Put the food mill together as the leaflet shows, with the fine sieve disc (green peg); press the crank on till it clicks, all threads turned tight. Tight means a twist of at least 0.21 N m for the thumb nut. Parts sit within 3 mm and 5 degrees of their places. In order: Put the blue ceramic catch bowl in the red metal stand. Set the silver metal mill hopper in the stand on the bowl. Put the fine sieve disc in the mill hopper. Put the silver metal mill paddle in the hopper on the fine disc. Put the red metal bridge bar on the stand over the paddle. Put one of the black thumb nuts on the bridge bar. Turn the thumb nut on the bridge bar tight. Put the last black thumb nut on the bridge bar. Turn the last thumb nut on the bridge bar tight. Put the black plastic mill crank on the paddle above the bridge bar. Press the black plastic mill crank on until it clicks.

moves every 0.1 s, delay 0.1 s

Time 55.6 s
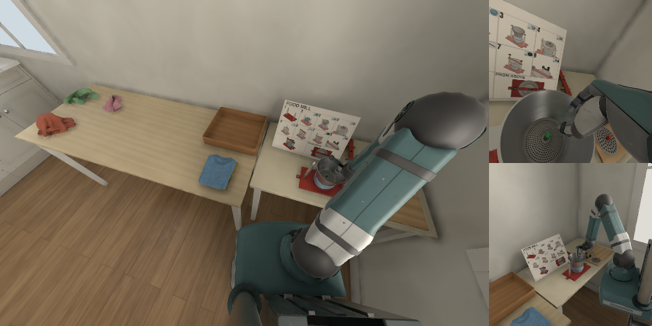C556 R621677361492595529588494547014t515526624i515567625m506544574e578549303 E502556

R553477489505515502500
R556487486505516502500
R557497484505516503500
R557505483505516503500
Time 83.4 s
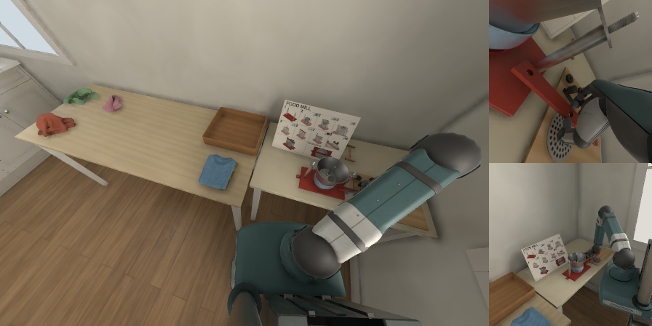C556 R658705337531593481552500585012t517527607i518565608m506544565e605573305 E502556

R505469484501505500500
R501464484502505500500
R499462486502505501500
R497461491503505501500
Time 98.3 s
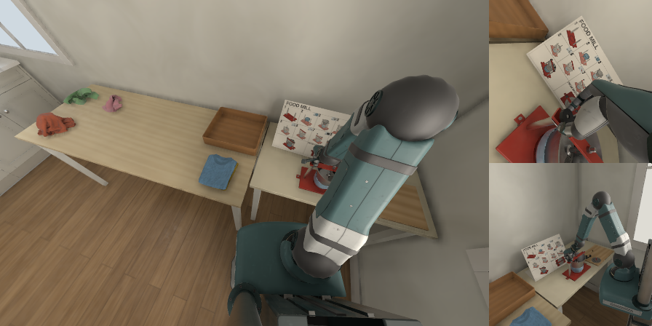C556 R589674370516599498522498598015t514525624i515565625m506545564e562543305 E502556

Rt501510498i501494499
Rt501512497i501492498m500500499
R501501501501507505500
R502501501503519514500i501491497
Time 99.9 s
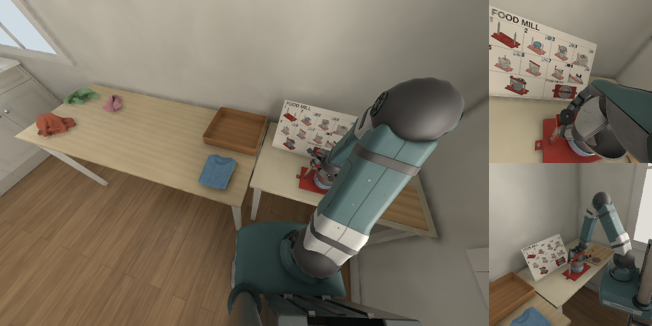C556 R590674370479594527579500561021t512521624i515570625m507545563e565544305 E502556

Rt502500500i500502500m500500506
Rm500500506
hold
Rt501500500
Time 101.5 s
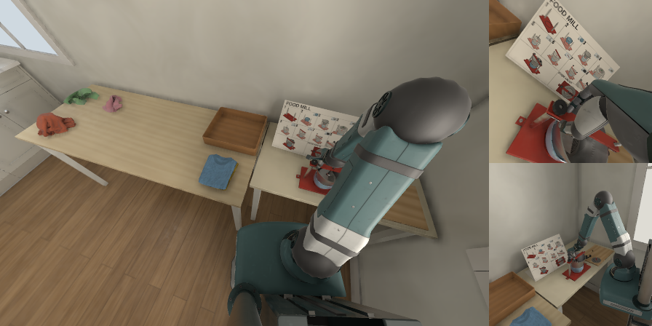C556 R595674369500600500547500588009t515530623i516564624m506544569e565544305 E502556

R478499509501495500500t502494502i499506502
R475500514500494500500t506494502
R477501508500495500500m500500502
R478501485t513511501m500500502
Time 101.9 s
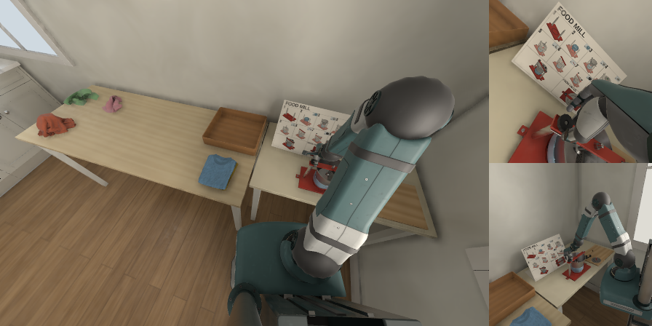C556 R588674375500600499540501592028t503513624i515568626m506543571e562545308 E502556

R491500473501501501500t511511499m500500502
R511499482501505500500t504504500m500500502
R522500491500506500500t500501500
R524502485499507500500t497500500
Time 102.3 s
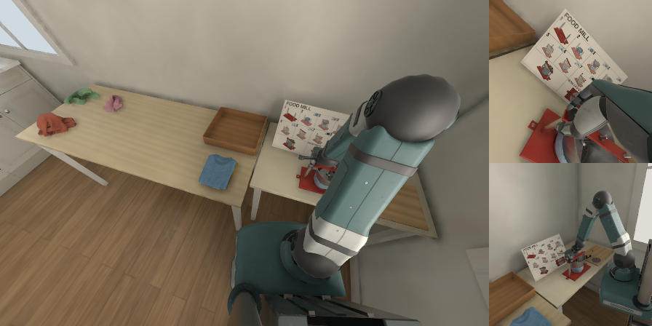C556 R586674369500600501541499591018t518525625i516572626m507543573e561543305 E502556

R524501489499506501500i499493499
R523499515i500492498
R511500528500499500500
R490501517500496500500i500500499
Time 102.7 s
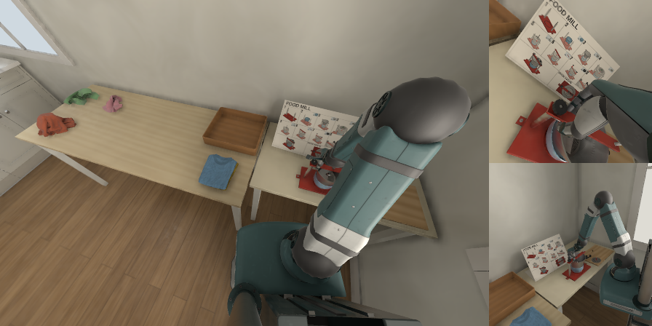C556 R595674369500600500548500588016t516525625i515568625m507543574e565544305 E502556

R478500508500494500500i500502501
R476500514501493500500
R477500509501495500500t510508500
R479501486t512515499
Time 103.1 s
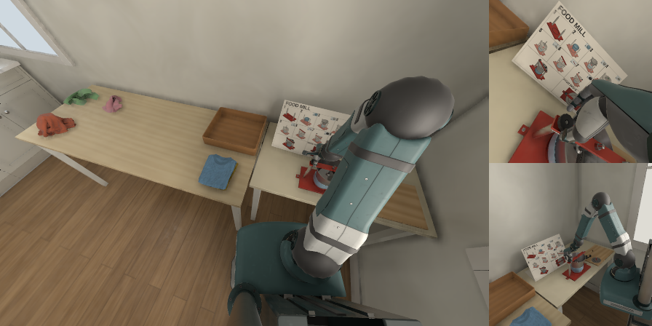C556 R588674375500600499540501591028t506513625i515569625m507543574e562545308 E502556

R491501473500501500500t507512498
R510499482500504500500t501502500
R521500491500506500500t498498501
R524501484499507500500t497497501i499496499
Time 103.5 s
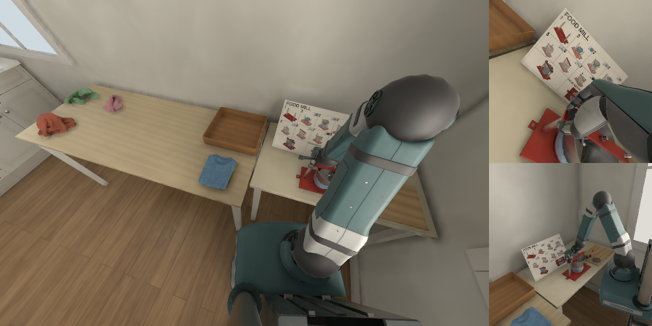C556 R586674369500600501541499591015t518528624i516572626m507543574e561543305 E502556

R519500479499506500500i499493499
R508499486500503500500i499492499
R501501496i500493499
Ri500499500
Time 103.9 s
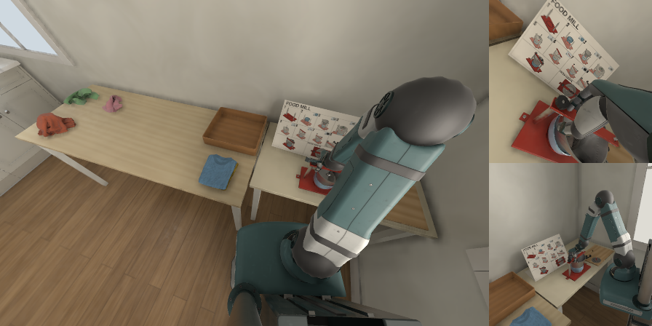C556 R592674363500600500547500588016t515525625i515569626m507543574e563542302 E502556

hold
R506500509i500502500
R514500529i500502500
R509501532500498500500
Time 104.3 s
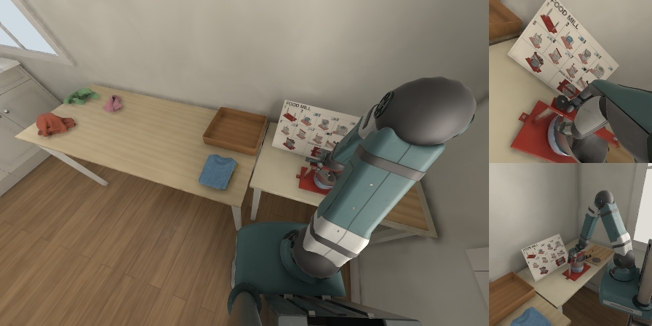C556 R593674365500600500548500588015t515525625i515568625m507543574e564543303 E502556

R490500516500496500500
R477499508500494500500
R475500515500494500500t507503499
R477500510501495500500t510507499
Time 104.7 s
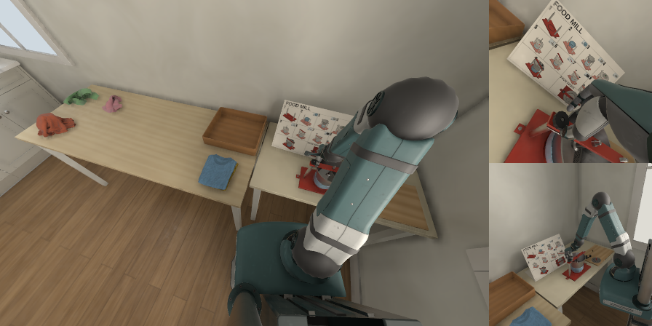C556 R591674373500600499543501590022t505519624i515569625m507543574e563545307 E502556

R479499486t511515499
R490500472500501500500t506512498
R510499482500504500500t501502500
R522500491500506500500t498498501
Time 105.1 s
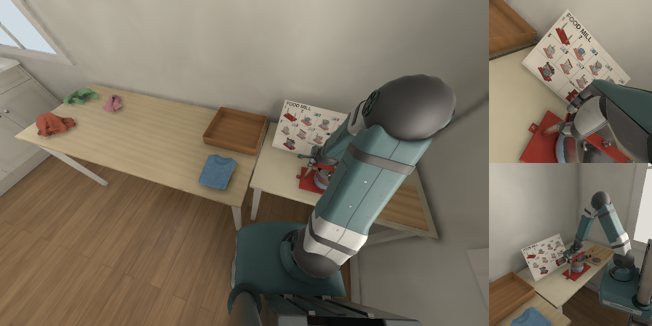C556 R584674369500600500539500592014t518527624i515569625m507543574e561543305 E502556

R524502484499507500500i499496499
R523501489500506501500i499493499
R522500515500503500500t499499500i500492499
R511501528499499500500
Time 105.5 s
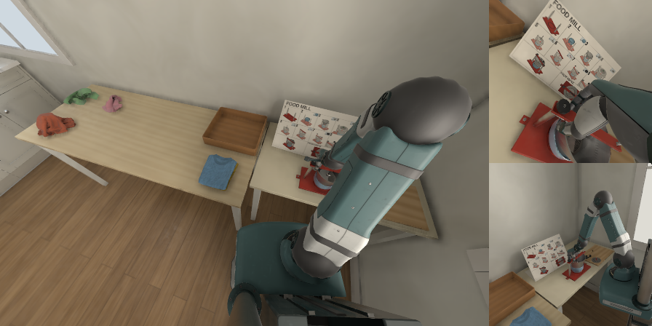C556 R592674366500600500547500588017t516525625i515571626m507543574e563543303 E502556

R491501517499496500500i500499500
R478499509501494500500i500501500
R476500515501494500500t507504500
R478500509501495500500t510508500
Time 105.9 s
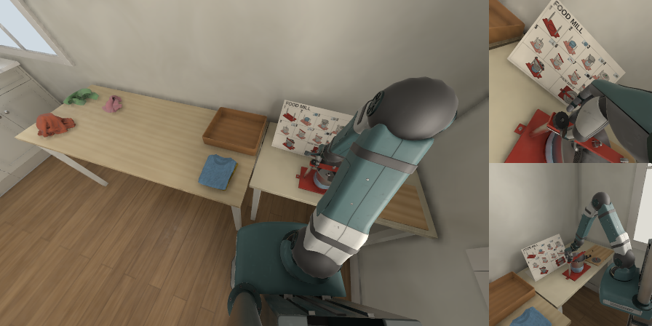C556 R591674373500600499543501590022t505519624i515568625m507543574e563545307 E502556

R479500485t511515499
R490500472500500500500t506512498
R510499482500504500500t501502500
R522500491500506500500t498498500
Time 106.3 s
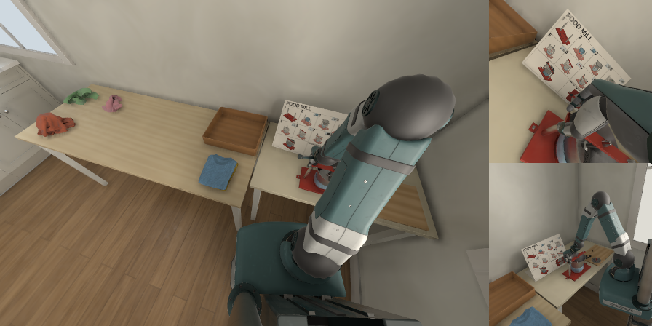C556 R584674369500600500539500592014t517527624i515568625m507543574e560543305 E502556

R524501485499507501500t497497501
R524501489499506501500i499494499
R523501514500503500500i499492499
R510501528500499500500i500494500
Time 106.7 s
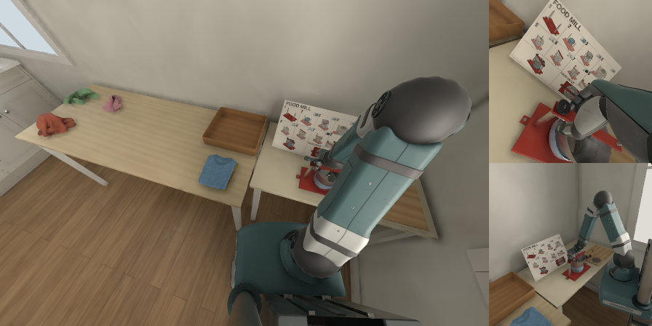C556 R592674366499600500547500588017t515525624i515572626m507543574e563543304 E502556

R491501517500496500500i500499500
R478499508501494500500i500501500
R476500515501494500500t507504500
R478500510500495500500t510508499i500501500
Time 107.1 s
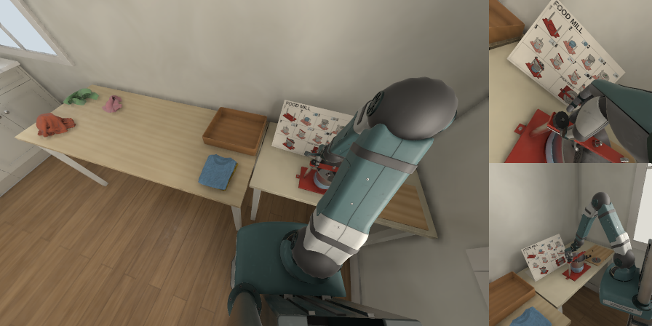C556 R591675373500600500543500590021t505519624i515568625m507543574e563545307 E502556

R480500486t511515499
R490500472501500500500t506512498
R509499482501504500500t501502500
R522500491500506500500t498498500
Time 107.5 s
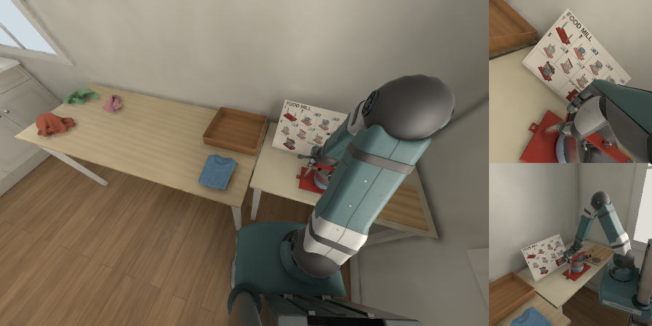C556 R584674369500600500539500592014t518527624i515569625m507543574e561543305 E502556

R525502485499507500500t497496501
R524501489499506501500i499493499
R522500515i500492499
R510501528500499500500i500493499
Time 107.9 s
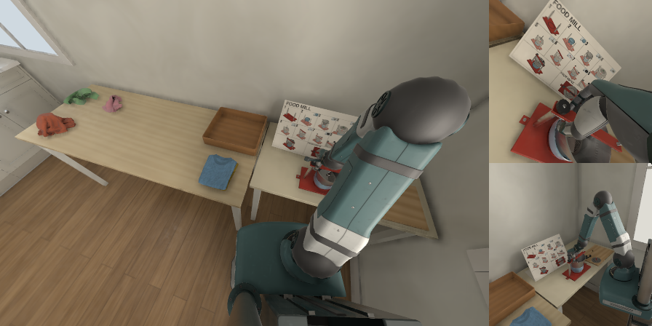C556 R592674366500600500547500588018t515525624i515572626m507543574e563543304 E502556

R491501517500496500500i500499500
R478500508500494500500i500501500
R476500515501494500500t507505500
R478500509501495500500t510508499i500501500
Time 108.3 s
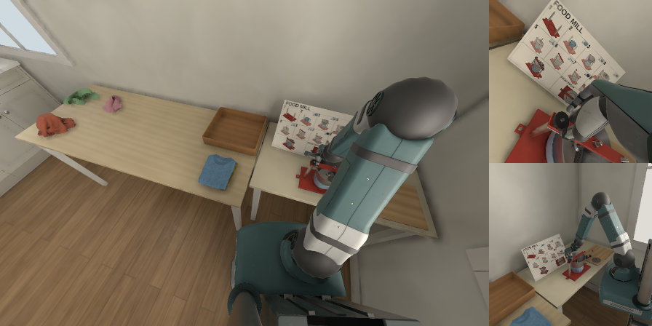C556 R591675373500600499543501590022t506519624i515567625m507543574e563545308 E502556

R479500485t512515499i500501500
R490500473500500500500t507512498
R510499483500504500500t501502500
R522501491500506500500t497498500
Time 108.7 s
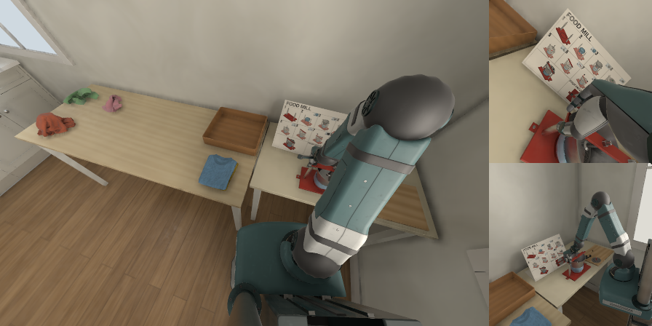C556 R584675369500600500539500592014t518527624i515569625m507543574e561543305 E502556

R524502484499507500500
R518501479500506500500i499493499
R508500486i500492499
R502501495499501500500i500489499
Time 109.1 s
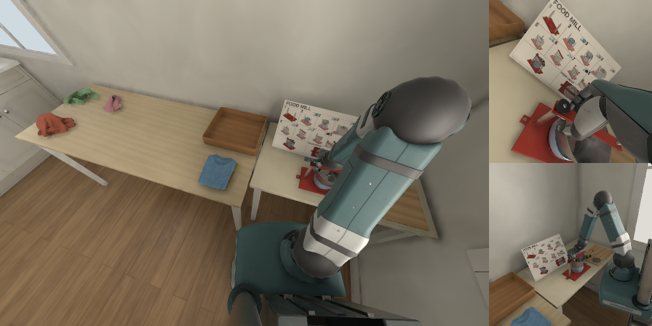C556 R591674364500600501547499588020t516526624i515577626m507543574e563543303 E502556

Rt500499501i501487499
Ri501491499
R505503509
R513503528
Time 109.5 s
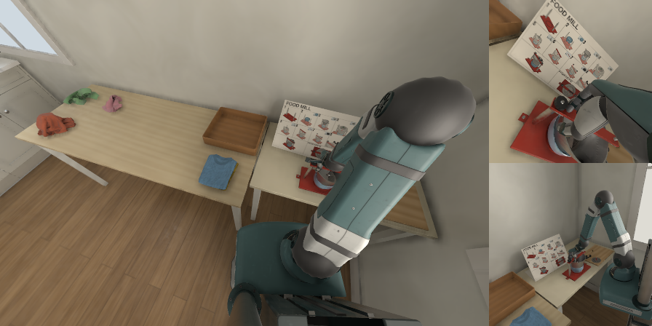C556 R592674363500600501548499588015t515524624i515566625m507543574e564542302 E502556

R509502532499498500500i500501500
R491502517499496500500i499505501
R477501509500494500500i499506501
R475501516501494500500t506504500
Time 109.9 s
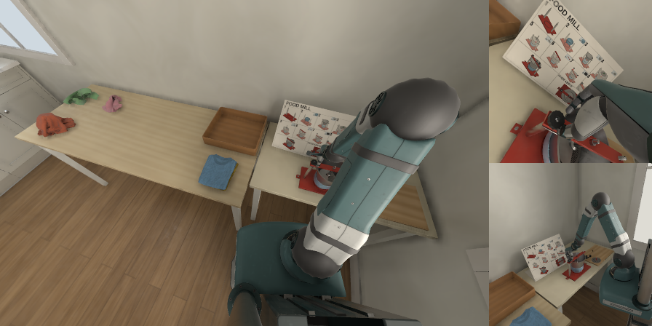C556 R592675373500600499544501590017t507521624i515564625m507543574e563545307 E502556

R477500509501495500500t510508499
R479500485t512515499
R490500473501501500500t508514498i500501500
R510499483500504500500t502503500
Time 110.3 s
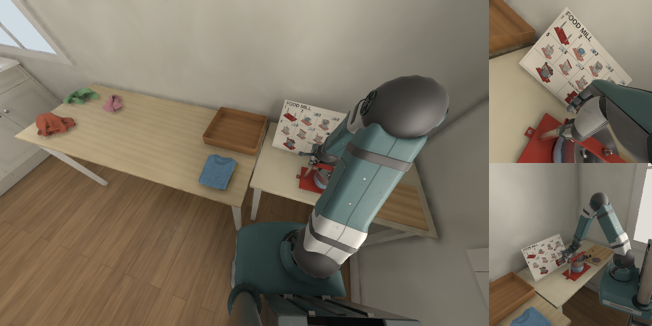C556 R584675371500600499538500592017t515524624i515568625m507543574e561544306 E502556

R522501491499506500500t498498501
R524502485499507501500i499496499
R524501489500506501500i499493499
R523500514500503500500t499499500i500491499
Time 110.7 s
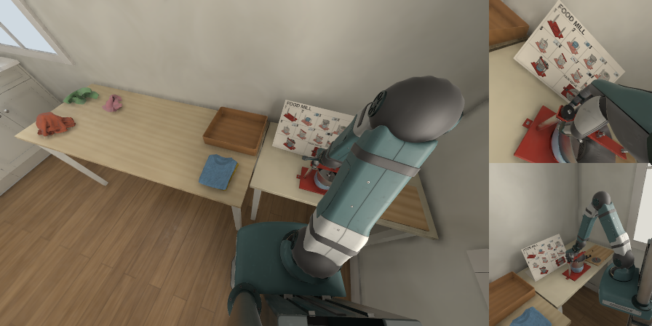C556 R590675366500600500545500589019t516526625i515575626m507543574e563543303 E502556

R511502527499499500500i500492499
R492501518499496500500i500498500
R482501501501496500500t502498499i500505500
R485501493501498500500i500507500
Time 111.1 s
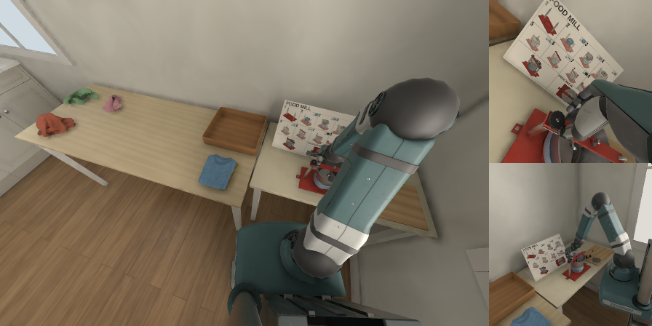C556 R593675372499600499545501589019t508521624i515566625m507543574e564545306 E502556

R492500494t510499500
Rt506500500
R499500499499493496500t501501500
R497501501496482488500t499501500
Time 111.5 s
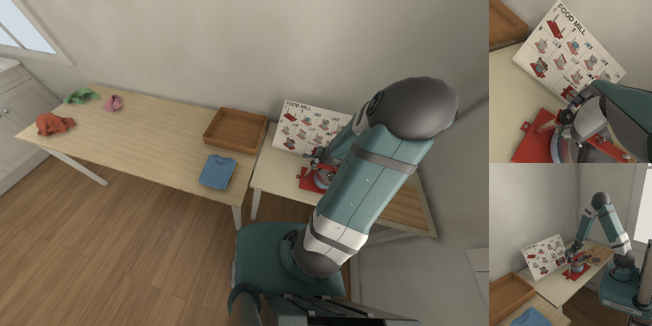C556 R590675370500600500543500590023t517520624i515573625m507543574e563544306 E502556

R496501501495474482500t498501500
R496501500496472480500
R496501499498473479500
R495502498500474477500
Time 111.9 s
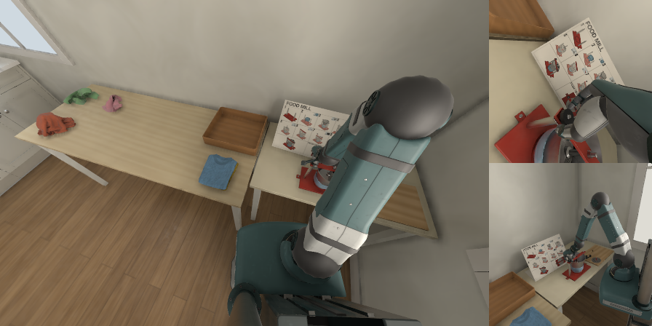C556 R589675370524597498511500599023t516521624i515573625m507543574e562544307 E502556

R496502498501480482500
R498501499501491491500
hold
R500500500500500500500
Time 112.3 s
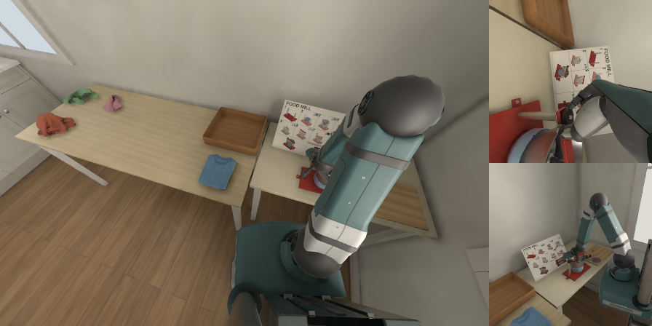C556 R589676370546588508483500599023t515521624i515573625m507543574e561545308 E502556

hold
Rt500510500i500489500
Rt500507499i501493499
Rt500503500i500498500
Rt500504499i500495499
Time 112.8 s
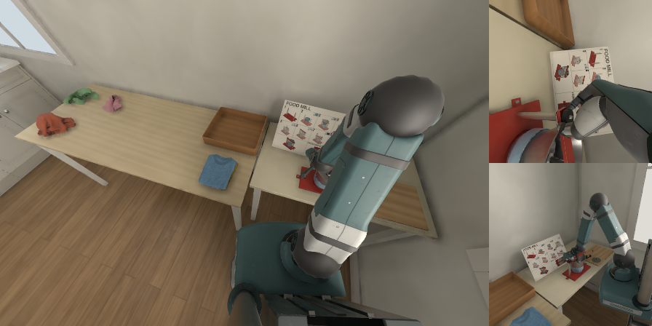C556 R589676370546588508483500598015t515525624i515567625m507543574e561545308 E502556

Rt501518495i502482495m500500498
Rt503531489i505470488m500500497
R501499501499505505500t504534487i506468486m500500497
R503498502499515515500t504534486m500500497
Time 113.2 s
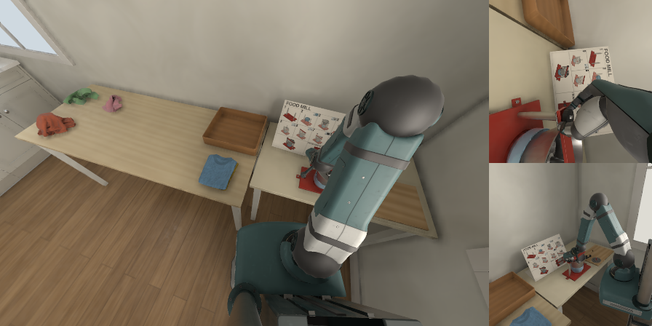C556 R589676370545589508484500599012t515527624i515564624m507543572e561545308 E502556

R504497502500523521500m500500497
R504497501501527522500t505535486m500500497
R504497501503528521500m500500497
R504497500505528520500t510535486m500500497
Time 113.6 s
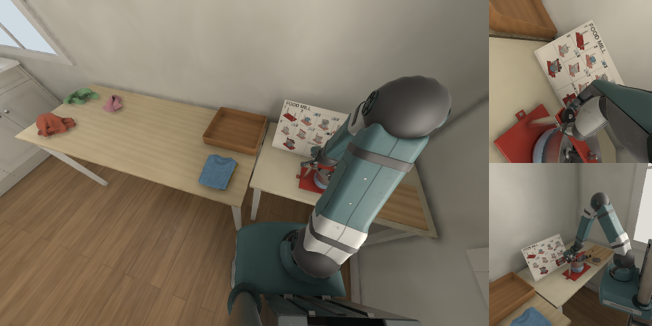C556 R589676370518598497518500598011t510527624i515562624m507543568e562545307 E502556

R505497499507529519500
R505497498509529518500t513533487i505473488m500500497
R505497496511529517500i505475489
R505497495513528516500t515531488i504476489m500501498
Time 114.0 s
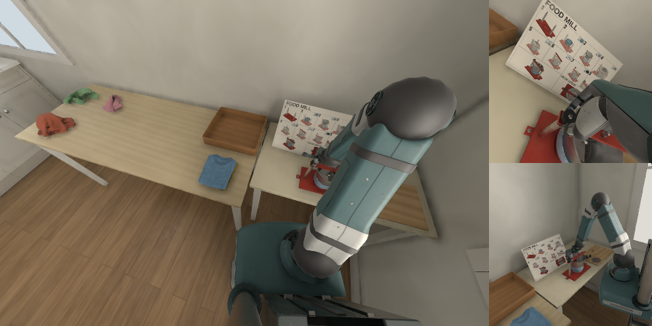C556 R589676370491599507557500582010t507528623i516561624m507543564e564545306 E502556

R504497496511521512500t516530489i504476490
R503497497505510506500t517529489i504477490m500501499
Rt518528490
R503498498500501500500t519527491i504478491
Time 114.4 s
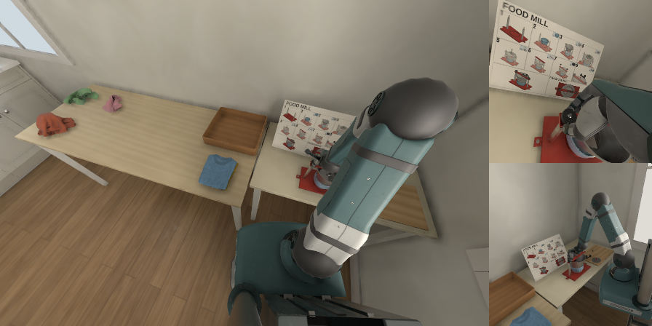C556 R589676370480596522575501566010t506529623i515563625m507545563e565545307 E502556

Rt519526491i504479491
Rt510513497i501489496
Rt499500500i499500500
Rt499498500i499502500
Rt500496500i500504500
